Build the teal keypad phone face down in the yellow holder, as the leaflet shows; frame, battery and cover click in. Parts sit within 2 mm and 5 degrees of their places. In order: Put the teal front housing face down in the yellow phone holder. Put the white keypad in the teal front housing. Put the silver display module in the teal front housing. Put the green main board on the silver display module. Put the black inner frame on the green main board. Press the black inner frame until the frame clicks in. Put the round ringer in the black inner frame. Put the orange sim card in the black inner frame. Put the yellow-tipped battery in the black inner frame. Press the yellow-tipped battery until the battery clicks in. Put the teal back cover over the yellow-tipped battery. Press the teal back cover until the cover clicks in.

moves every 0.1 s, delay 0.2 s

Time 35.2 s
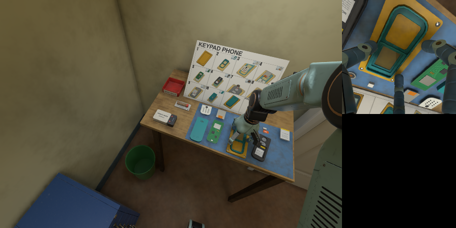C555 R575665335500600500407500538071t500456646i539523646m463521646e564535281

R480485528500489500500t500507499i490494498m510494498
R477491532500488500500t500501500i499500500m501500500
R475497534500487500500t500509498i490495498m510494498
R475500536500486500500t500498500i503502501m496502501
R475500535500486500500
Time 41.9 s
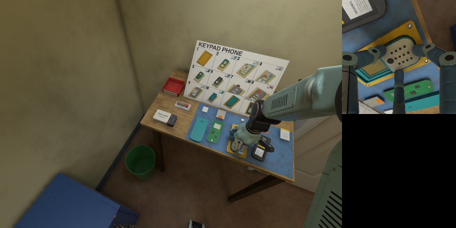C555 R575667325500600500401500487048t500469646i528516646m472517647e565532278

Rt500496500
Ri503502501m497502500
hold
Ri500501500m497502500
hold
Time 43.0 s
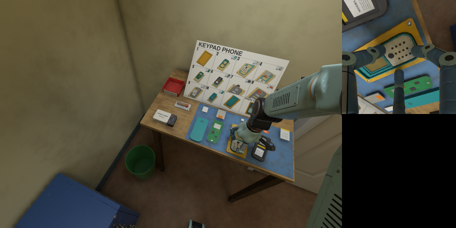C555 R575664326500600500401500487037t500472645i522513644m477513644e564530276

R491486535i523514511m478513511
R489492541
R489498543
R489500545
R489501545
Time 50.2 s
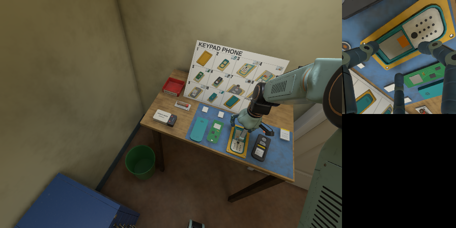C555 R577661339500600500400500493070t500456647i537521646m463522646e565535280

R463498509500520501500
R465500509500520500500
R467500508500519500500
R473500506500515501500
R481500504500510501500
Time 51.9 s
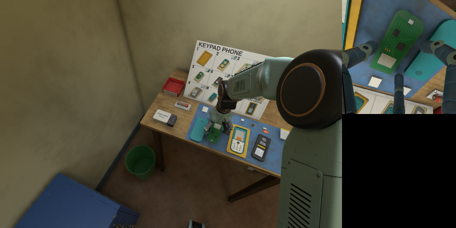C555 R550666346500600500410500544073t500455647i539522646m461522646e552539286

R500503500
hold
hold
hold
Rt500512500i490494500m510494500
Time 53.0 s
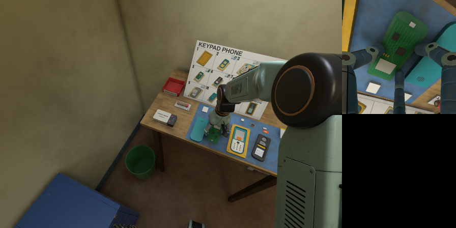C555 R550669346500600500410500543055t500465647i531519647m469519647e552541288

hold
R500499500
R500494500
R505489498
R513485494500499500500
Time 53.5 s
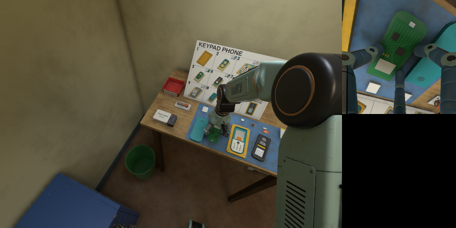C555 R550669346500600500410500543052t500465647i528518646m472518646e552541288

R523484490
R532487485500498500500
R537491483500497500500
R539496482
R536499483499498500500
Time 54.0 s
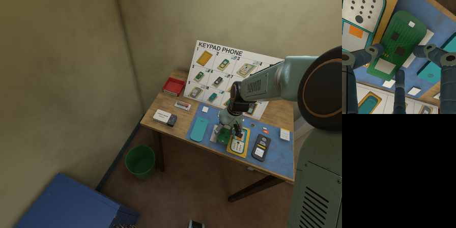C555 R562661341500600500409500541051t500465647i527518646m473518646e557535282

R527500488
R516500492500499499500
R507500497
hold
hold
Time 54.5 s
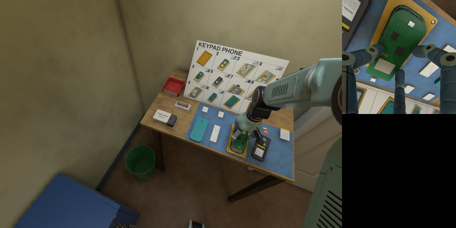C555 R576661334500600500408500538049t500465647i527517645m473517646e564532278

hold
R498506500
R497512501
R498513501500501500500
R499511501
R499508500
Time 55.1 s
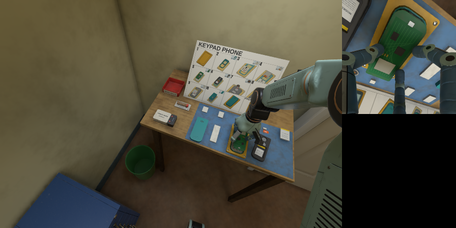C555 R576663334500600500408500538049t500465647i527517645m474517645e564534279

R500505500
R500502500
hold
hold
Rt500503499i500498500m500498500
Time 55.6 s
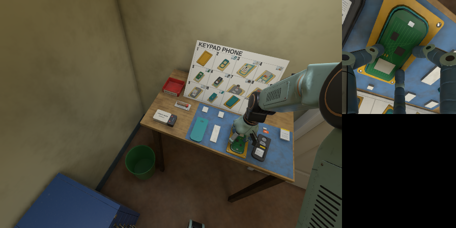C555 R575667334500600500408500539048t500465647i526517645m474517645e565536281

Rt500500499i503500501m496500501
Rt500496500i507502501m493502501
Rt500495500i508503501m492503501
Rt500495501i507503501m494503501
Ri506503500m497502500
Rt500499500
hold
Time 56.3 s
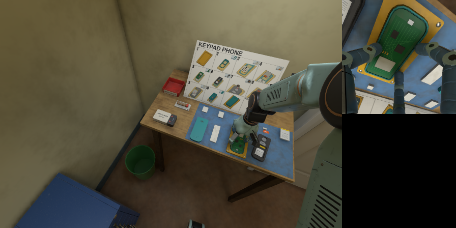C555 R575667334500600500408500539060t500461646i533519646m467519647e565536281

R500496500i502501501
R500488500i499500500
R500483499i498499500
R500484499
R500488500
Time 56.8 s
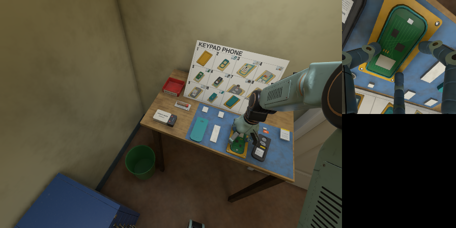C555 R575665334500600500408500539065t500460646i537521647m466520646e564534280

hold
hold
hold
Rt500498501i501501501m498501501
Rt500488503i510506503m489506503
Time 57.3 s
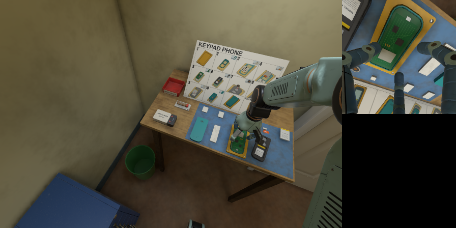C555 R575660334500600500408500539064t500460646i535520646m466520646e564532277

Rt500474503i523513503m476513503
Rt500467501i531518500m469518500
Rt500472498i527515497m473515497
Rt500482497
Rt500490497i507504498m493504498
hold
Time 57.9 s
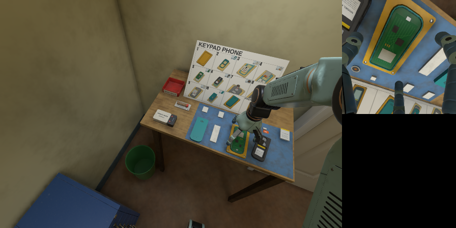C555 R575660334500600500408500539131t500427649i564537649m436537649e564532277

Rt500499500
R503500499t500513500i489494500m511494500
R509499497500502500500i489494500m511494500
R516499494500504500500
R522498492500505500500t500507499i492495499m508495499
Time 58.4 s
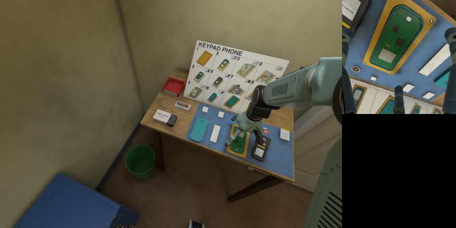C555 R576660334500600500408500539142t500420647i569540647m431540647e564532277

R527498490500505500500t500506500i491495500m509495500
R530498489500506500500t500505500i490494500m510495500
R530498489500506500500t500506500i496498500m504498500
R529498489499506500500t500507500i496498500m504498500
R524499490499505500500t500508500i496498500m504498500
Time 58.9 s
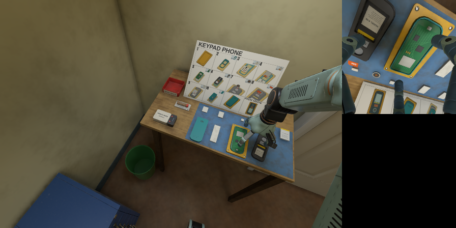C555 R588659330500600500412500548108t500436647i553530647m447531647e570531275

R518499493500504499500t500500501i494496500m506496500
R511499496500503499500t500513500i477487497m523487497
R505500498t500502500i499500500m500499500
Rt500501499i501500500m499500500
Ri511506501m489506501
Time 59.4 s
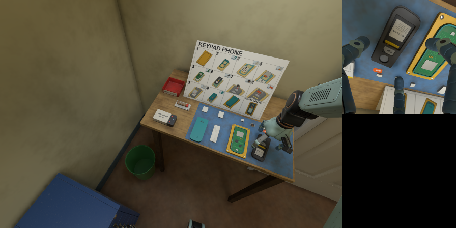C555 R599658326500600500417500555088t500443647i543525647m457525647e574530273

Rt500498500
R500508500
R500522500500499500500
R500528501
R500524501
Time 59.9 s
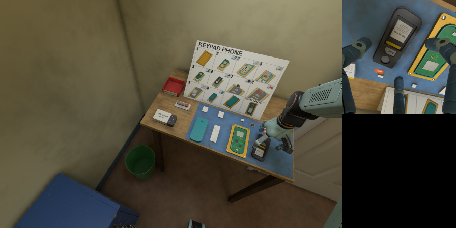C554 R600659325500600500417500555093t500445647i547527647m453527647e575531273

R500516500
R500509500
R500505500
hold
hold
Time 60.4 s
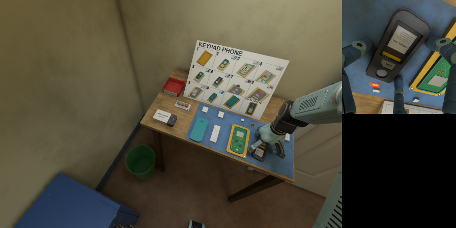C555 R600670325500600500416500555093t500445647i547527647m453527647e577537279

Rt500506500i495497500m505498500
Rt500512499i490494499m510495499
R500500500i490494498m510494498
Rt500505498i497498499m503498499
Rt500503500i497498500m504498500
hold
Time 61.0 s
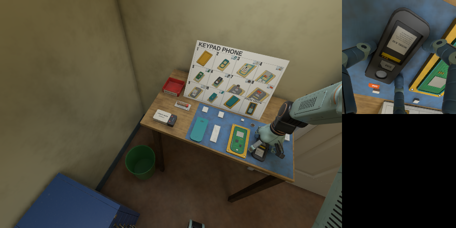C555 R600671325500600500416500555076t500454646i540523646m460523646e577538279

Rt500507499i494496500m506495499
hold
R500499500
R500494500
R499489500i497496500m503496499
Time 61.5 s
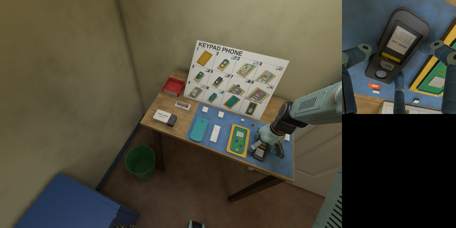C555 R600671325500600500416500555071t500455646i538522646m463522646e577538279

R492485502500498500500
R484483506500496500500
R474484509500494500500
R467487512500493500500
R464492514500492500500
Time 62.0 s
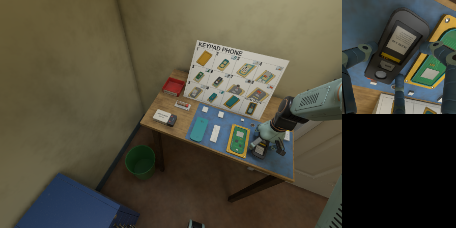C555 R596664327500600500415500552071t500455646i537522646m463522645e574534276

R465497513500492501500
R471500510500494501500i498495499m502496499
R480500507500496500500
R490500504
R497500502500499501500
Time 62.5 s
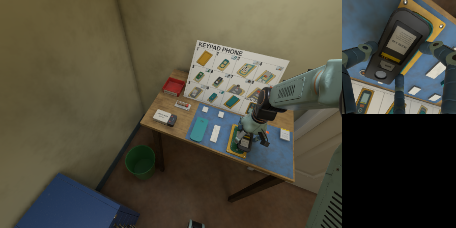C555 R579661333500600500408500540071t500455646i537522646m463522645e566532277

hold
R500500500
R500501500
R499507500500501500500
R498513501
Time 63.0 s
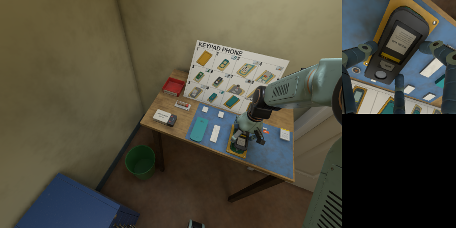C555 R576661334500600500408500538071t500455646i537522646m464522645e564532278

R498513501500501500500
R499510500
R500508500
R500505500
R500502500
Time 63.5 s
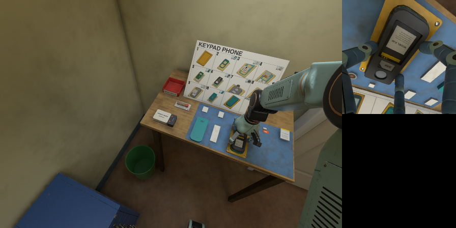C555 R576666334500600500408500540071t500455646i537522646m464522645e565535281

hold
hold
R500501500
R500502500
hold
hold
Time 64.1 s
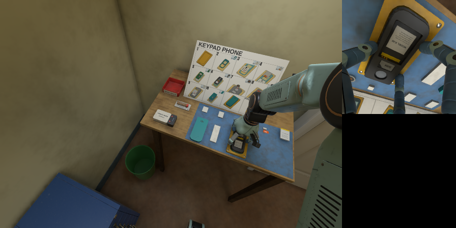C555 R575667334500600500408500540071t500455646i537522646m463522645e565536281

Rt500503500i499498500m501498500
Rt500500501i500500501m500500501
Rt500498501i502501501m498501502
Rt500496500i504502500m496502501
Rt500495500i506503500m494503501
Ri506503500m494502500
Rt500499500m496501500
Ri501500500m499500500
R500497500t500501500
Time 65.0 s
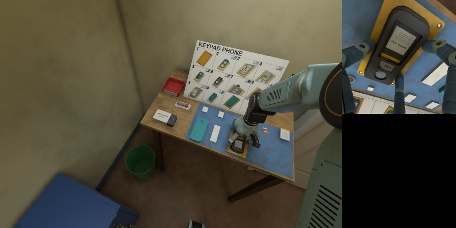C555 R575668334500600500408500540083t500449646i542525647m458525647e565536282

R500493500
R501491499
R503491499
R504493499
hold
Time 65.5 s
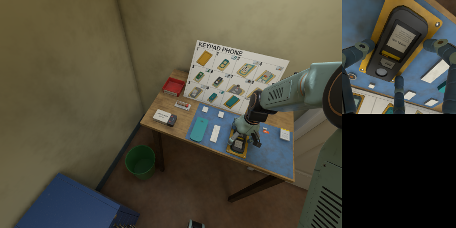C555 R576665334500600500408500540084t500450646i544525647m457525647e565535280

hold
hold
Rt500510496i490494494m510494493
Rt500512493i490494493
Rt500512492i490494492
Rt500506494i495497494m505497494
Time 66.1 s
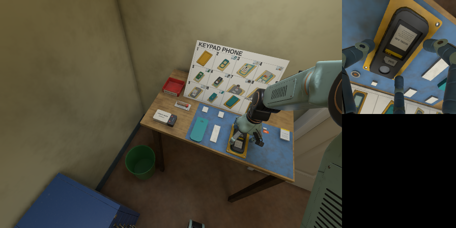C555 R577664334500600500408500540079t500452646i542524646m459524646e565534279

Rt500504496i496498495m504498495
Rm503498496
Rt500502498
Rt500502501i496498499m503498499
Rt500507500i489494495m511493495
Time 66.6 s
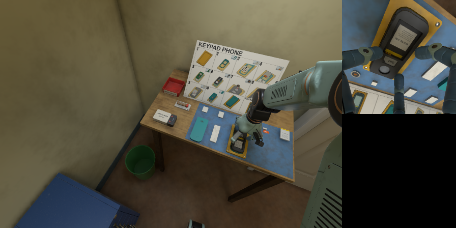C555 R577664334500600500408500540053t500465636i530517636m470517636e565534279

Rt500500499i501500500m499500500
R500503500
R500509500m494504502
R500511500i503502501
R500509500
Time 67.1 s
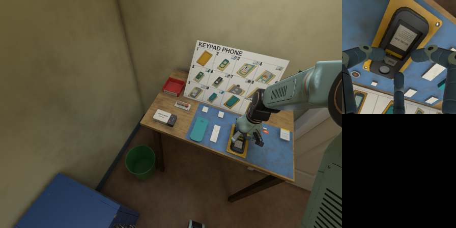C555 R577664334500600500408500540046t500468635i527515634m473515634e565534280

R500507500
R500507500
R500508500
R500509500
R500511500
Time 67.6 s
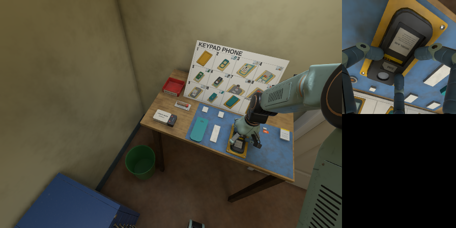C554 R577668334500600500408500540051t500466634i530517634m471517634e566536282

R500511500
R500511500
Ri500499503m499499502
hold
Rm499499503
R501507500i500499504
R501500500
R500493500t500500501m499500503
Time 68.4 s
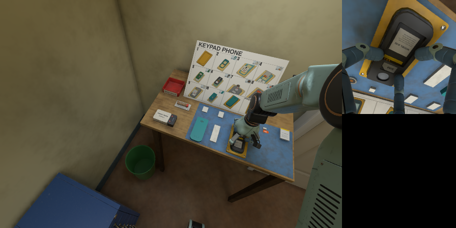C554 R577669334500600500408500540052t500466633i530517633m471517634e566537283

R500487500
R500487500i500500499m500500499
Rm501500498
R500499500
hold
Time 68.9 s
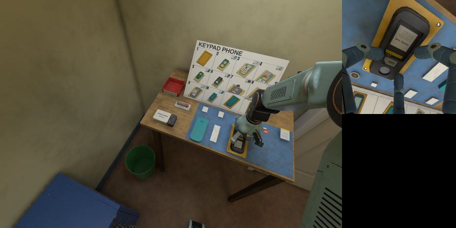C555 R577664334500600500408500540052t500466635i530516637m470517637e565534280

hold
R506499505500496500500t500511498i490495497m510494498
R513499510500492500500
R520499516500488500500m509495498
R526498520500485499500t500504499i495497499m505497499
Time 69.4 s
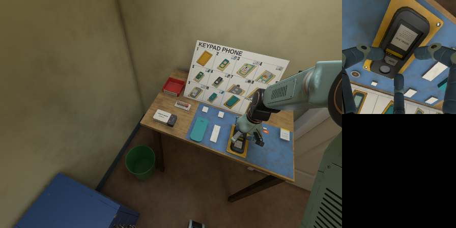C554 R578664335500600500407500537048t500468634i528516635m472516635e566534280

R529497523500483499500t500502500
R531497524500481500500t500502500
R530497524500481500500
R529498522501483500500
R522499517501487499500
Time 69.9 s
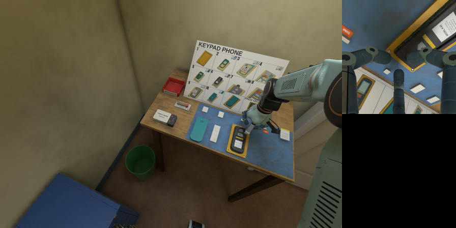C555 R591662345500600500400500510027t500478633i519511633m482510633e572541284

R516499513500491499500
R507499507500495500500
hold
hold
hold
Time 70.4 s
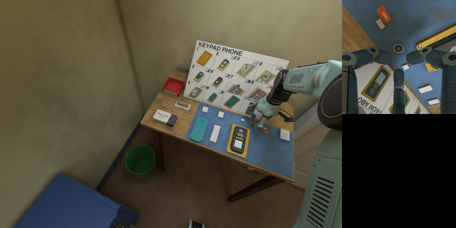C555 R602661354500600500401500488026t500479633i518511633m482510633e576548288

R500514500
R501527500
R501528500
R500520500
R500513500
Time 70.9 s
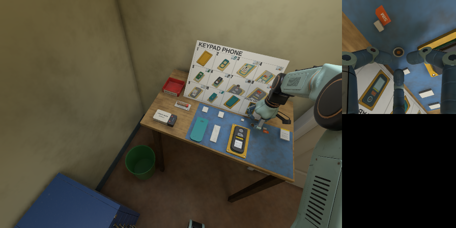C555 R602667354500600500401500487026t500479633i518511633m482510633e577551289

R500507500
R500503500
hold
hold
hold
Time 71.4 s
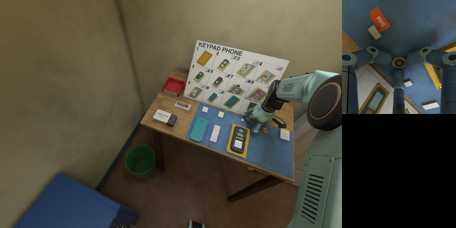C555 R602674354500600500401500487026t500479633i518511633m482510633e578555291

Rt500504500i495497500m505498500
hold
Rt500504500m505497500
Rt500504500i495497500m505497500
Rt500504500i495497500m505497500
Rt500500499i499500499m501499499
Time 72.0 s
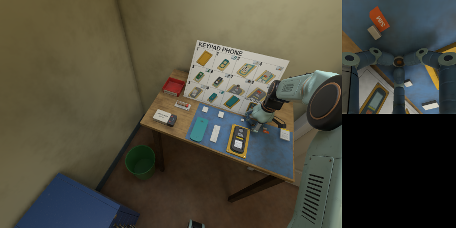C555 R602674354500600500401500487016t500483633i514508633m486508633e578555291

Rt500501498i496498497m504498497
Rm504498496
hold
hold
R500497500
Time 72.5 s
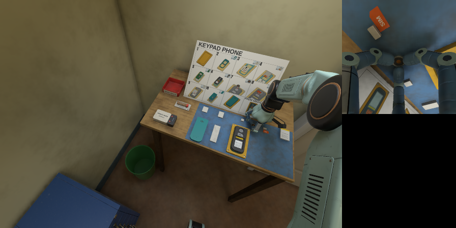C555 R602674354500600500401500487015t500483633i514507633m487507633e578555291

R500491500
R497485498
R491481495
R483480491
R476483488
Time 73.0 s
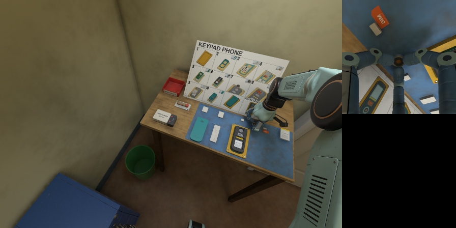C555 R601669353500600500401500488015t500483633i514507633m487507633e577553290

R472488486
R471494485
R474498487
R480500490
R488500494
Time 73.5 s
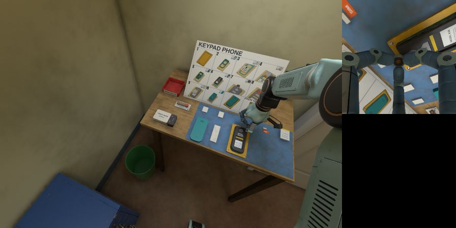C555 R587662346500600500401500488015t500483633i514507633m487507633e570541285

R495500497
hold
hold
hold
R499507500
R499513500
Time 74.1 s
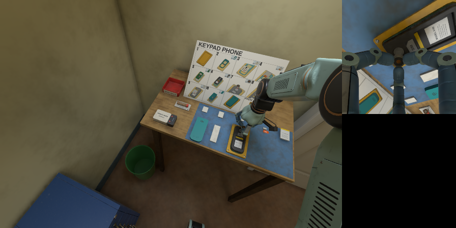C555 R583662344500600500401500487015t500483633i514507633m487507633e568539283

R499514500
R500510501
R500508500
R500505500
R500502500
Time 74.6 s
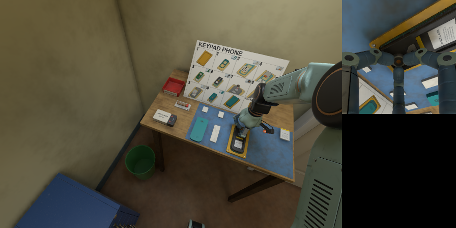C555 R583668344500600500401500487015t500483633i514507633m487507633e568542286

hold
R500501500
hold
Ri497499498m503499499
Rt500501500i499500500m501500500
Rt500499500i501501500m499501500
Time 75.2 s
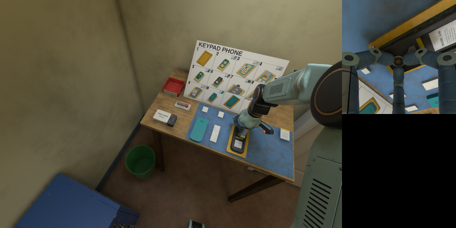C555 R583669344500600500401500487015t500483633i514507633m486507633e568542286

Rt500496500i503502500m497502500
Rt500495500i504502500m496502500
hold
hold
Ri502501501m498501501
